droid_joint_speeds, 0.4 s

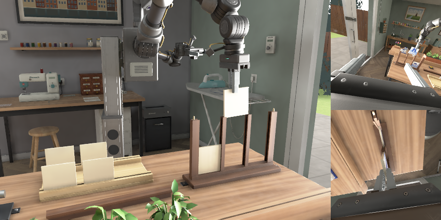R joints -8 132 -36 95 -36 37 93, 328 -697 327, 6 1 -100, -20 98 0, 6. L joints 69 42 -61 143 -30 -32 -86, 442 16 439, 44 -89 -12, -90 -44 -4, 110. Torso joints 800. Base. Camera -54 -1569 461, 16 96 -22, 99 -16 0

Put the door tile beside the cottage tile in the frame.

[-0.29, -0.15, 0.14, -0.02, 0.02, -0.19, 0.05, 1.00, 0.00, -0.01, 0.00, 0.00, 0.00, -0.01, 0.00, 0.00, 0.002, 0.000, 0.000, 0.000]
